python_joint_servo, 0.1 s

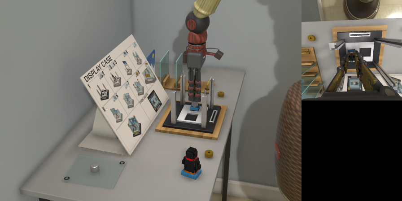R joints 34 15 41 97 0 27 -20, 442 -280 88, 0 0 -100, 25 97 0, 19. Torso joints 235. Base. Camera 527 1096 794, 5 -88 -47, -100 -4 -3
arm.servo_j([0.599, 0.256, 0.712, 1.692, 0.003, 0.474, -0.345])
arm.gripper.move(0.019)
torso.move(0.235)
base.move(0.000, 0.000, 0.000)

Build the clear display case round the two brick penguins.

arm.servo_j([0.600, 0.263, 0.716, 1.689, 0.004, 0.464, -0.347])
arm.gripper.move(0.012)
